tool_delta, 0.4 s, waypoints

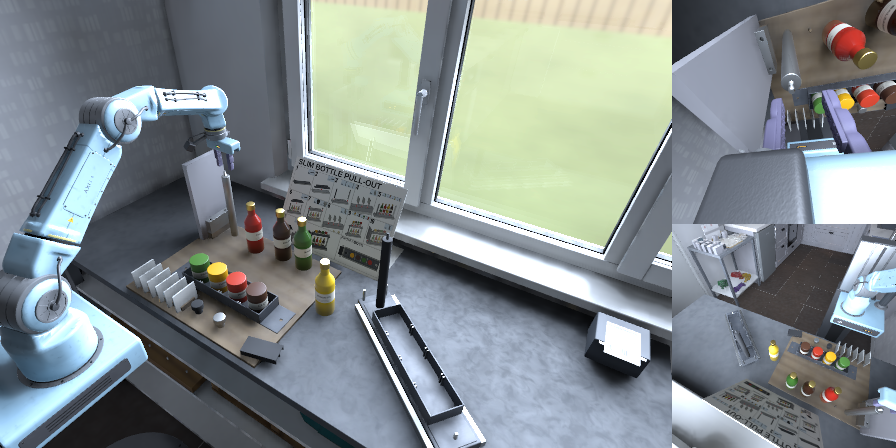R -361 590 1148, 0 100 0, 85 0 -53, 38. Base. Camera 886, 1 58 81, 100 -1 0

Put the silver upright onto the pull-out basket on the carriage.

R501490502500500501500 B500499500
